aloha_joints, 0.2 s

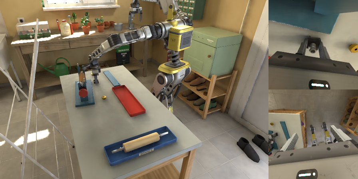R joints 126 3 -100 67 -54 96 -116, 436 31 412, 0 0 -100, 0 -100 0, 110. L joints 58 88 -94 81 95 -55 57, 306 575 17, 0 0 -100, 91 -41 0, 36. Torso joints 432. Base. Camera -916 1178 720, 66 -55 -51, -64 -77 0
[1.019, 1.539, -1.634, 1.415, 1.659, -0.960, 1.003, 0.33, 2.193, 0.048, -1.753, 1.178, -0.944, 1.682, -2.032, 1.00, 0.432, 0.000, 0.000, 0.000]

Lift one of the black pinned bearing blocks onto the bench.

[1.019, 1.539, -1.634, 1.416, 1.659, -0.960, 1.003, 0.47, 2.193, 0.048, -1.753, 1.178, -0.944, 1.682, -2.032, 1.00, 0.432, 0.000, 0.000, 0.000]
